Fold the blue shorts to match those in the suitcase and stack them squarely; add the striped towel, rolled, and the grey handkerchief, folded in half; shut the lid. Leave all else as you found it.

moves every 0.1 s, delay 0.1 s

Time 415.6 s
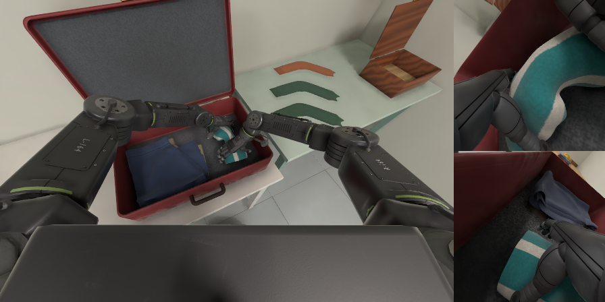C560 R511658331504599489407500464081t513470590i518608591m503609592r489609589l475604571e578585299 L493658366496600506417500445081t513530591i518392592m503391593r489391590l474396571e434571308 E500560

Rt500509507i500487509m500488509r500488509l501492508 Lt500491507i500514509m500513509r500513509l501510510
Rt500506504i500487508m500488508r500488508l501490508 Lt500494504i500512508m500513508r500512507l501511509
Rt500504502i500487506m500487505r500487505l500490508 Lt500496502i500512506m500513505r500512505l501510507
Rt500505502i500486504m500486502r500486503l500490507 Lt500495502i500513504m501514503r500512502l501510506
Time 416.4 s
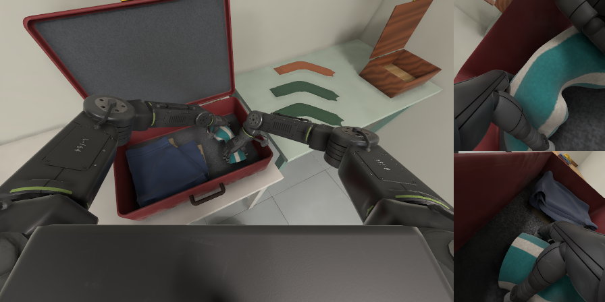C560 R511658331504599489407500464078t513488603i518579606m504578606r490577602l477581589e578585299 L494658366496600506417500445080t513511603i517419605m503418605r489423602l477421590e433570308 E500560

Rt500510502i500490500m500495500r500495500l500496502 Lt500491501i500512500m500512500r500505500l500509501
Rt500511501i500495500m500495500r500495500l500491501 Lt500489500i500506500m500510500r500505500
Rt500512500i500497500l500491501 Lt500487500i500505500m500505500l500503500
Rt500510500 Lt500487500i500504500m500505500
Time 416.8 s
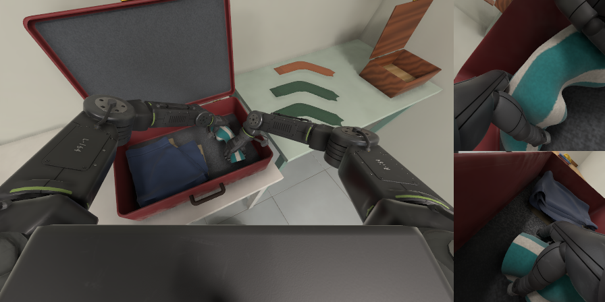C560 R511658331504599489407500464056t513500605i518568605m504568605r489568602l477572592e578585299 L494658366496600506417500445057t512499604i517430605m503428605r489431602l477430591e433570308 E500560

Rt500510500l500498500 Lt500497500i500503500m500502500r500504500l500504500
Rt500502500i500496500m500497500r500495500l500494500 Lt501494500i500506499m500505499r500505500l500505500
Rt500507500i500492499m500495499r500492500l500491500 Lt501488499i500509499m500507499r500505500
Rt500511499i500490499m500493499r500492500l500492500 Lt501487499i500509499m500507499r500504500
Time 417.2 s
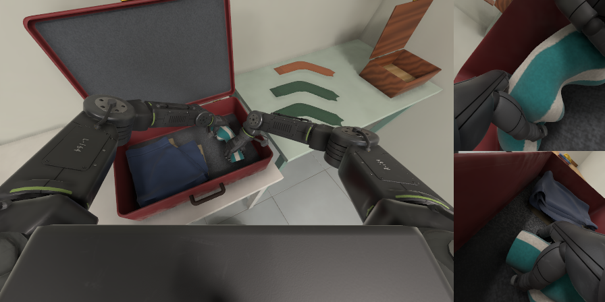C560 R511658331504599489407500464045t513508605i518565605m504565605r489565602l477566592e578585299 L493658366496600506417500445046t513491604i517433605m503430605r489435602l477435592e433570308 E500560

Rt500512499i500491499m500493499r500493500l500494500 Lt501488499i500508500m500507500r500505500l500503500
Ri500493499m500494499r500493500l500494500 Li500507500m500507500r500505500l500505500
Ri500495500m500494500r500492500l500493500 Lt500496500i500505500r500506500l500505500
Rt499503499l500494500 Lt500499500m500505500r500505500l500505500
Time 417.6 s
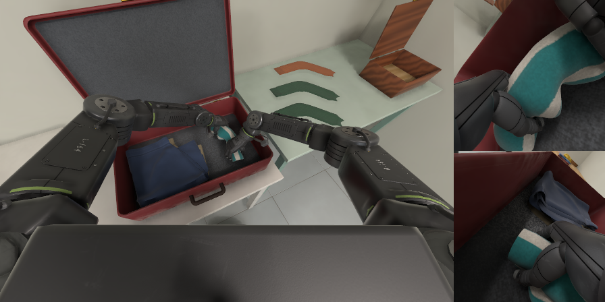C560 R511658331504599489407500464028t514516604i518556605m504558604r489556603l477557592e578585299 L493658366496600506417500445030t513481604i517441605m503437605r489441602l477440592e433570308 E500560

Rt499502499i500497500r500494499l500495500 Lr500505500l500504500
Rt499502500i500497500m500497500r500495499l500496500 Lt499500500m500504500
Rt499502500 Ll500502500
Lt499500500r500503499
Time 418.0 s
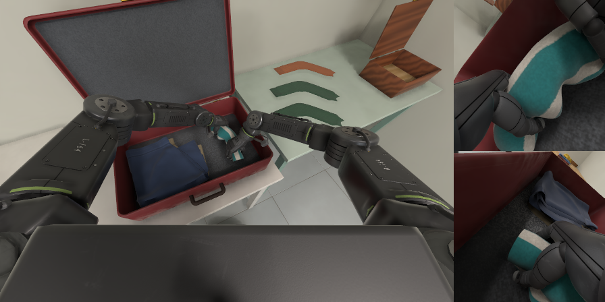C560 R511658331504599489407500464028t514514604i518554605m504554605r489551603l476551592e578585299 L494658366496600506417500445031t513483604i517442605m503438605r489444603l476444592e434570308 E500560

Rm500498500r501496500l501498500
hold
Ri500498500 Lt499500500
Rr500497499
hold
Rm500498500l500499500 Li500501500
Rr500497499
hold
Ri500498500
L499500499500501500500
R501499498l500499500 L498500500501502501500
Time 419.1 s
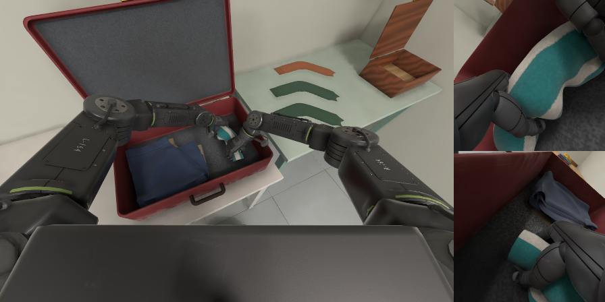C560 R511658331504599489407500464027t514513605i518553606m503552606r489548603l477548592e578585299 L494658366496600506416500445032t513485604i517442605m503439605r489445602l476445592e434570308 E500560

R501499497500499500500t499505500m500498500 L497500502501504501500
R501499496 L496500503501505501500
R501499495i500497499r501497499 L496499504501505501500
R501499495500499499500m500498499r501496499l500499500 L496499505501506501500
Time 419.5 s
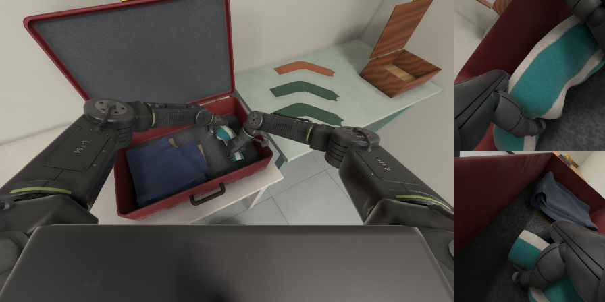C560 R511658331504599489407500463027t513513605i518552606m503552606r489548603l477547592e578585299 L493658367496600507414500449031t513485604i517442605m503441605r489446602l476445592e433572307 E500560

R501499495t499506499 L496499505502506501500
R501499495500498500500 L497499505502506501500l501501500
R501499495 L497499505502505501500
R501499494 L497499505501505501500
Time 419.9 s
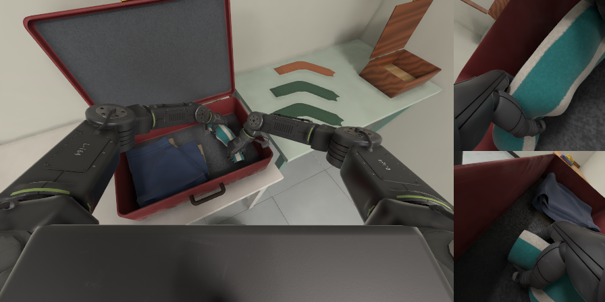C560 R511657329505599489408500462026t514513605i518551605m503551605r490547603l477547592e579585299 L492657369495599509411500454031t513486604i517442605m503441605r489446602l477446592e433575306 E500560

R501499495500499500500 L498499505501505500500
R501499495 L498499504501505500500
L498498503502504500500
R501500497 L498499502
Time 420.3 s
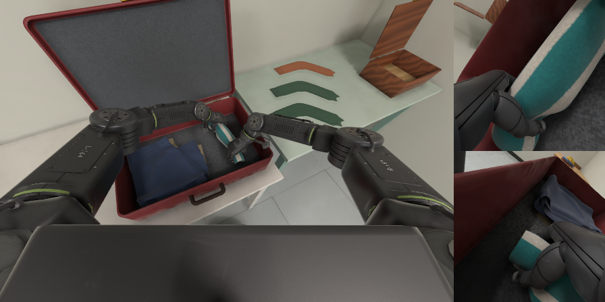C560 R512657328505599489408500461025t513514605i518551605m503551605r490546602l476547592e580585299 L491657371495599510409500459031t513486604i517442605m503441605r489446602l477446592e434577305 E500560

R500500497500499500500r500499500
hold
R500499498
hold
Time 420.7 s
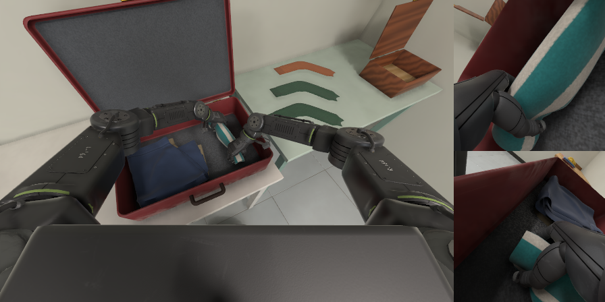C560 R512657328505599489408500460025t513514604i518551605m503550605r490545603l476547592e580585299 L491657372495599511408500461031t513486604i517442605m503441605r489446602l477446592e435578305 E500560

hold
R500492498500501500500t499502500i500502501m500503501r499503501l500503501 L500492500500501501500t499501501i500498501m500498501r500498501l499497501
R501484498t499491501i500517502m500518503r499517503l498514502 L499483501t499511501i501486502m500486502r500484503l499488501
R501473498500502500500t500479499i500533500m500534501r500536501l499534497e511485504 L499472501500500500500t499522499i501473500m500473500r500472501l498476498
R501465498500503500500t500477498i500534497m500535498r500537498l500532494 L499464500499498499500t500523497i500474497m500476499r501473499l498472494
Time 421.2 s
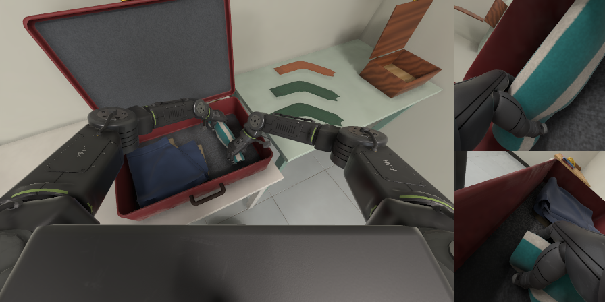C560 R512655327505599489408500461042t512508605i518563608m503562608r489557605l474557594e581584298 L491654372495599511408500461048t513493606i518433607m503432607r489436605l476438593e434577306 E500560

R501457499500505500500t500483497r501525497l502521493 L499457498499497498500i500483496m500482497r501482498l501483495e484468507
R502454499500507500500t500492498r501513497l503508496 L498454497499496498500r500488497l502489495
R502455500500509500500 L497454495499496497500i500497499r500493498l501494497
R502459501500510500500l501504498 L496458494498495497500
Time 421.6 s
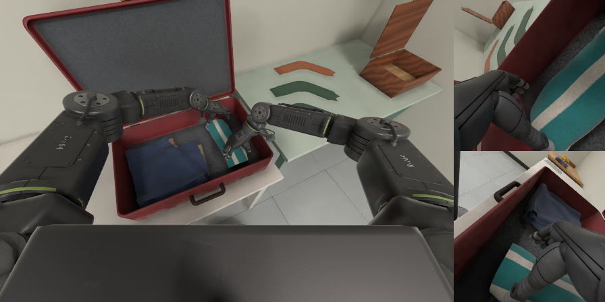C560 R512641327504599489406500466081t513488603i518589604m503591605r490590602l477584588e587577299 L490641372496599511409501458081t513512603i518410603m503409604r489411602l476413586e429567307 E500560

R503465502499513500500l500504497 L495464494498494497500
R504472503499516500500l499504498 L495471493498492497500
R505477504499518501500t500501500 L495477492498490497500
R506481505500520501500e517487493 L495481490498489497500
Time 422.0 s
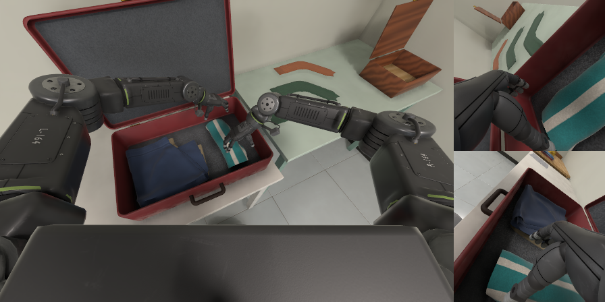C560 R514630328503599488402500481081t513487602i518589604m503591605r490591602l477587586e593572299 L489630371499600509413503452081t513512602i518410603m503409604r490409601l476412585e423558307 E500560

R507483506500521501500e517486493 L494483488498489497500
R507485506500522501500e511489496 L493484487498488497500e492473498
R508486507500522501500 L492486486498488498500e494474498
R509487508500522502500 L492487485498488498500e489482495
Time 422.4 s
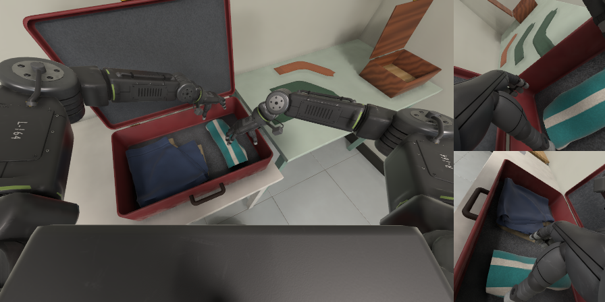C560 R515625331499599488400499504081t513488602i518589604m503591605r490591602l476589585e598568296 L487625368501600507420505441081t513513602i518410603m503409604r490409601l476412585e419550307 E500560

R509488508500522502500 L492488484498488498500e487490494
R509488508500522501500 L491489484498488498500e482496491
R508489508500522501500 L491490485499488497500e484498492
R508490508500522501500 L491490485499488497500
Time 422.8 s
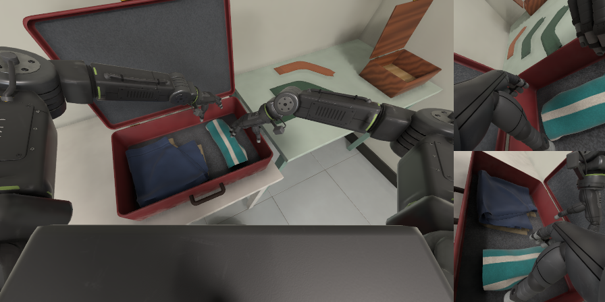C560 R518621334495599488404498528081t513488602i518589604m503591605r490591602l476589585e603565293 L484621363502600505428505430081t513512602i518410603m503409604r490409601l476412585e414545305 E500560

R508491508500522501500 L491490486498488497500
R507490508500522501500 L491490486498488498500
R507490507500523501500 L491490488498488498500
R505490506500522501500 L490490489499488498500
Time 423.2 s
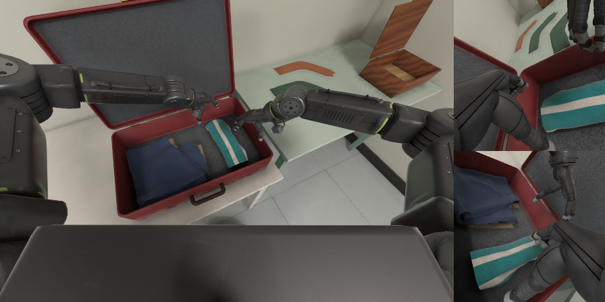C560 R521619337491599490414497551081t513488602i518589604m503591605r490591602l476589585e606562291 L482618359505600504439506421081t513512602i518410603m503409604r490409601l476412585e409545301 E500560

R504490505500522501500 L490490490499489497500
R503490505500522501500 L490490491499490497500
R502491505501522501500 L490491491499491497500
R503491505501523501500 L490491492499491497500
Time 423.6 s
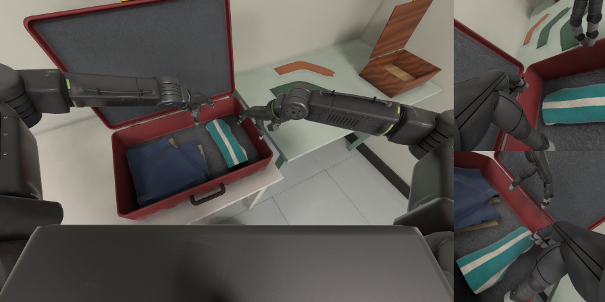C560 R522616339488599492429497570081t513488602i518589604m503591605r490591602l476589585e608561289 L479615356507600504449507414081t513512602i518410603m503409604r490409601l476412585e404545298 E500560

R503491504501523502500 L490491492499491497500
R503490504501522502500e498501501 L490491492499491497500
R502491504501522501500 L491491492499491497500
R502491504501522501500 L490491492499490497500
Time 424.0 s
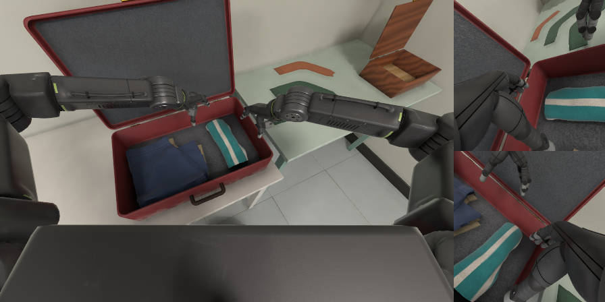C560 R523613341485599496449495586081t513488602i518589604m503591605r490591602l476589585e609562288 L476613354510599504458508410081t513512602i518410603m503409604r490409601l476412585e400546295 E500560

R501491504501522501500 L490492492499490497500
R501492504501522501500 L490492492499491497500
R501492504501522501500 L490492492499491497500
R501492503501522501500 L490492493499491498500
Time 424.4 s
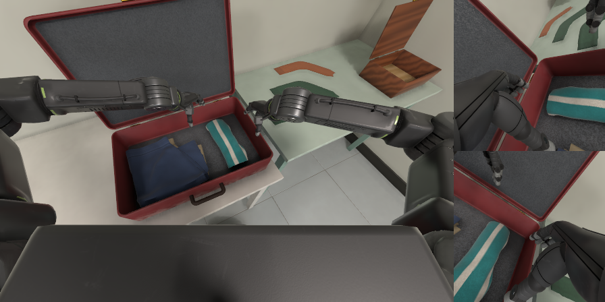C560 R523610343483599501471494596081t513488602i518589604m503591605r490591602l476589585e608563290 L473610352513599504468508405081t513512602i518410603m503409604r490409601l476412585e397546292 E500560

R501492503501522501500 L490492493499491498500
R500493503501522501500e486501512 L491493494499491497500
R500494502500521501500e487496513 L491494494499491497500e494497494
R499495502500519500500e487491514 L492495494499492498500
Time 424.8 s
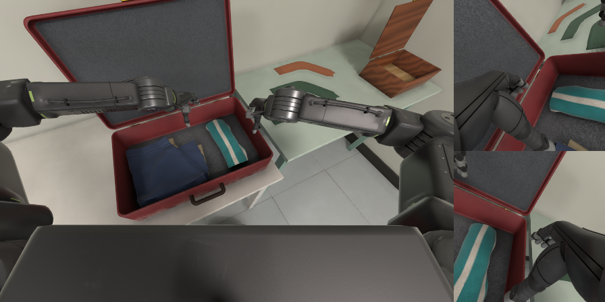C560 R524608344483598506496493600081t513488602i518589604m503591605r490591602l476589585e605565292 L469608350516599504478508403081t513512602i518410603m503409604r490409601l476412585e394546290 E500560

R499495501501515500500e489490512 L493496495499494498500
R499496501501511500500e491490510 L495496496499496499500
hold
R500498499500503500500
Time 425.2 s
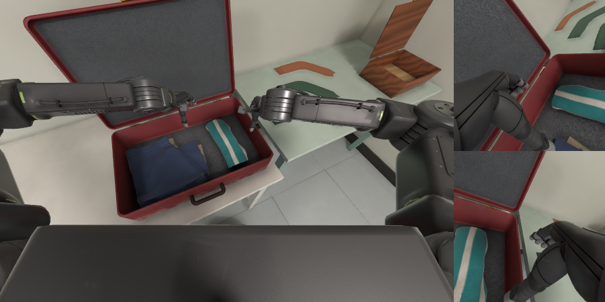C560 R523607345484598509512493599081t513488602i518589604m503591605r490591602l476589585e601562296 L467606349517598504485507401081t513512602i518410603m503409604r490409601l476412585e392545288 E500560

L500499499500499500500
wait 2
R500500499
hold
B499502500
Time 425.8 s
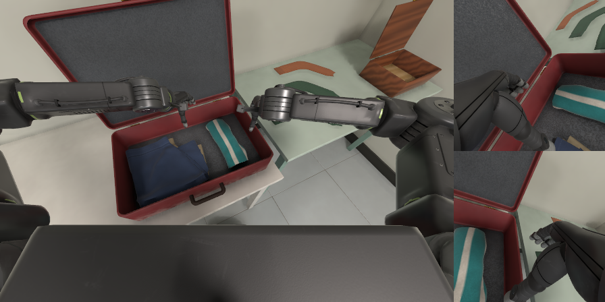C560 R523606345484598509514493599081t513488602i518589604m503591605r490591602l476589585e601561296 L467606349517598504486507401081t513512602i518410603m503409604r490409601l476412585e392545288 E500560

B498505501
B497509503
B496514504
B494518504
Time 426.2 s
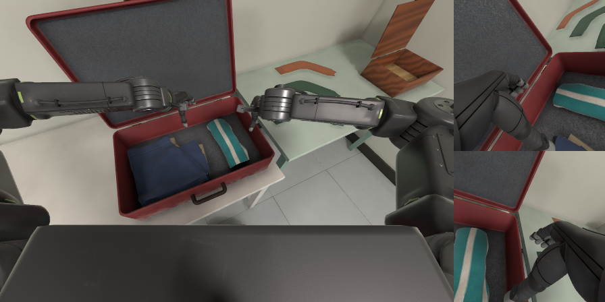C560 R523607345484598509514493599081t513488602i518589604m503591605r490591602l476589585e600561296 L467606349517598504486507401081t513512602i518410603m503409604r490409601l476412585e391545287 E500560

B493521505
B492525506
B491529507
B489532508
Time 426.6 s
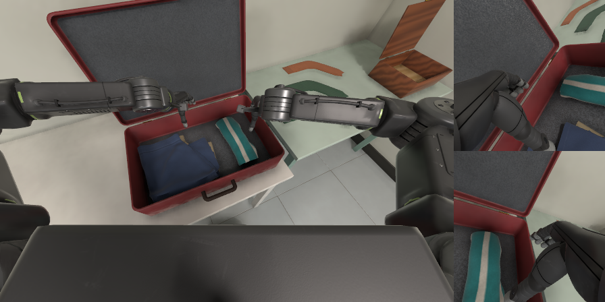C560 R523607345484598509514493599081t513488602i518589604m503591605r490591602l476589585e600561296 L467606349517598504486507401081t513512602i518410603m503409604r490409601l476412585e392545287 E500560

B488536508
B487539509
B486542510
B484546511
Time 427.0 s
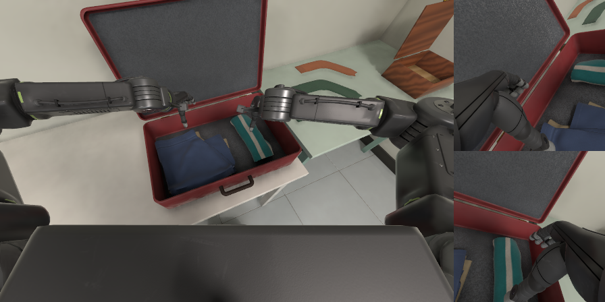C560 R523607345484598509514493599081t513488602i518589604m503591605r490591602l476589585e600561296 L467606349517598504486507401081t513512602i518410603m503409604r490409601l476412585e392545287 E500560

B483549512
B483551513
B482554513
B481556513
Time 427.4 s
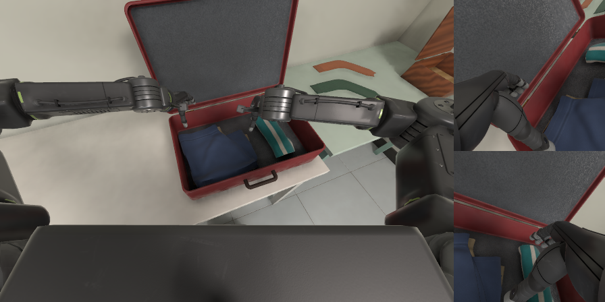C560 R523606345484598509514493599081t513488602i518589604m503591605r490591602l476589585e601561296 L467606349517598504486507401081t513512602i518410603m503409604r490409601l476412585e392545288 E500560

B480558514
B479561515
B478563515
B478564516
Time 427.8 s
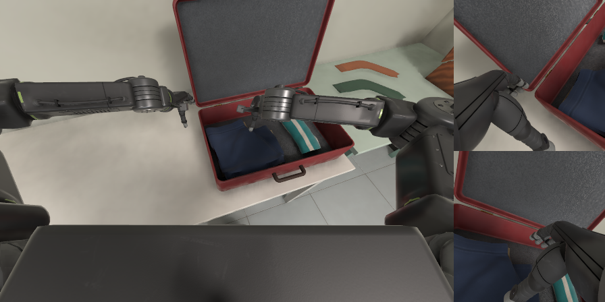C560 R523607345484598509514493599081t513488602i518589604m503591605r490591602l476589585e600561296 L467606349517598504486507401081t513512602i518410603m503409604r490409601l476412585e392545287 E500560

B478566516
B477568516
B476569516
B476569517
